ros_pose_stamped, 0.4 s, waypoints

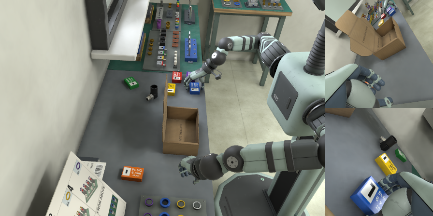R 347 -408 14, 1 0 -100, 99 -15 1, 66, tips 12 0 104, 17 78 105, 3 79 105, -10 78 102. L 503 215 129, -1 -1 -100, -33 94 0, 24, tips 13 -21 104, 17 -58 105, 4 -58 105, -10 -58 102. Base. Camera 700 781 936, -12 -75 -66, -99 13 3
right_pose: {position: {x: 0.3470, y: -0.4084, z: 0.0144}, orientation: {x: 0.758, y: 0.652, z: 0.003, w: 0.003}}
right_gripper: {position: 0.0656}
right_thumb: {thumb_x: 0.0124, thumb_y: 0.0003, thumb_z: 0.1041}
right_index: {index_x: 0.0175, index_y: 0.0785, index_z: 0.1052}
right_middle: {middle_x: 0.0034, middle_y: 0.0786, middle_z: 0.1051}
right_ring: {ring_x: -0.0103, ring_y: 0.0784, ring_z: 0.1020}
left_pose: {position: {x: 0.5030, y: 0.2149, z: 0.1286}, orientation: {x: 0.168, y: -0.986, z: 0.003, w: 0.003}}
left_gripper: {position: 0.0244}
left_thumb: {thumb_x: 0.0126, thumb_y: -0.0206, thumb_z: 0.1041}
left_index: {index_x: 0.0174, index_y: -0.0575, index_z: 0.1052}
left_middle: {middle_x: 0.0038, middle_y: -0.0577, middle_z: 0.1050}
left_ring: {ring_x: -0.0102, ring_y: -0.0582, ring_z: 0.1025}
base: {forward: 0.0000, left: 0.0000, turn_left: 0.000}

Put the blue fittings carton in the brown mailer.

right_pose: {position: {x: 0.3470, y: -0.4084, z: 0.0146}, orientation: {x: 0.758, y: 0.652, z: 0.004, w: 0.003}}
right_gripper: {position: 0.0497}
right_thumb: {thumb_x: 0.0125, thumb_y: 0.0100, thumb_z: 0.1041}
right_index: {index_x: 0.0174, index_y: 0.0697, index_z: 0.1051}
right_middle: {middle_x: 0.0034, middle_y: 0.0708, middle_z: 0.1051}
right_ring: {ring_x: -0.0103, ring_y: 0.0706, ring_z: 0.1020}
left_pose: {position: {x: 0.5026, y: 0.2144, z: 0.1289}, orientation: {x: 0.167, y: -0.986, z: 0.002, w: 0.002}}
left_gripper: {position: 0.0250}
left_thumb: {thumb_x: 0.0126, thumb_y: -0.0204, thumb_z: 0.1042}
left_index: {index_x: 0.0174, index_y: -0.0575, index_z: 0.1050}
left_middle: {middle_x: 0.0038, middle_y: -0.0572, middle_z: 0.1049}
left_ring: {ring_x: -0.0102, ring_y: -0.0573, ring_z: 0.1024}
base: {forward: 0.0003, left: 0.0002, turn_left: 0.000}
